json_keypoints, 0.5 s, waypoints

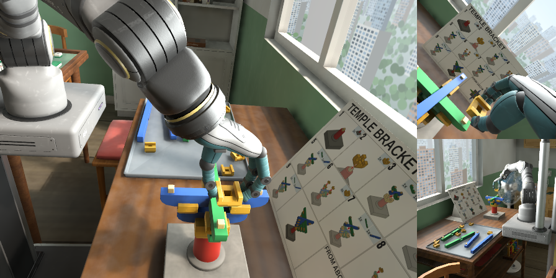R 470 -395 247, 1 0 -100, 100 5 1, 27, tips 13 19 105, 20 59 106, 6 59 106. Base. Camera 398 -684 493, 11 85 -51, 99 -7 10
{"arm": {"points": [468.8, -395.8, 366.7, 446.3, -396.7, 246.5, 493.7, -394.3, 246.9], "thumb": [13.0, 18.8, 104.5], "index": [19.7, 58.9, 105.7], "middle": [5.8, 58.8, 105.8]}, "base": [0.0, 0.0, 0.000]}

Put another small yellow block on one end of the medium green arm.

{"arm": {"points": [466.1, -402.8, 352.4, 450.5, -403.3, 232.3, 484.0, -402.1, 232.6], "thumb": [13.8, 29.9, 102.0], "index": [19.1, 53.0, 104.6], "middle": [5.5, 52.9, 104.2]}, "base": [0.3, 0.3, 0.000]}
